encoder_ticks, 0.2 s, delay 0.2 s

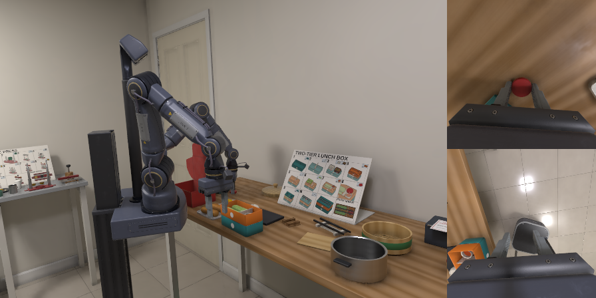R joints 20 -4 -22 123 -21 49 39, 245 -428 182, 0 0 -100, -93 -36 0, 48. L joints 3 48 -18 94 -11 35 -26, 490 307 17, 0 0 -100, -34 -94 0, 42. Torso joints 590. Base. Camera 51 -1419 559, 22 96 -16, 97 -23 -5
2276,2005,1793,3443,1805,2605,2489,48,2079,2599,1845,3113,1924,2445,1756,42,590,0,0,2048

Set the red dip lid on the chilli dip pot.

2275,2005,1793,3443,1805,2605,2490,48,2026,2534,1841,3125,1916,2511,1775,40,590,0,0,2048
